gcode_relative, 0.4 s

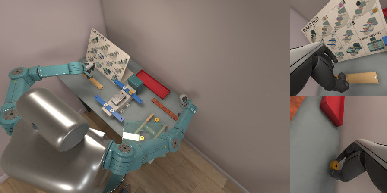R 614 -516 19, 25 -34 -91, 81 59 0, 12, tips 15 27 124, 16 65 125, 7 44 71. L 542 185 151, 0 0 -100, -99 -11 0, 21, tips 17 -22 106, 17 -72 107, 6 -43 74. Base. Camera 19 -303 1120, 44 7 -90, 30 -95 7

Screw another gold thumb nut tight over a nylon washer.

T1 G91 G1 X-21.6 Y44.4 Z31.1 A0.0 B0.0 C5.5 S0.0
T1 M100 (thumb) 0.0 1.2 -0.6
T1 M100 (middle) 0.0 0.1 -2.9
T2 G91 G1 X0.0 Y0.0 Z0.0 A0.0 B0.0 C0.0 S21.0
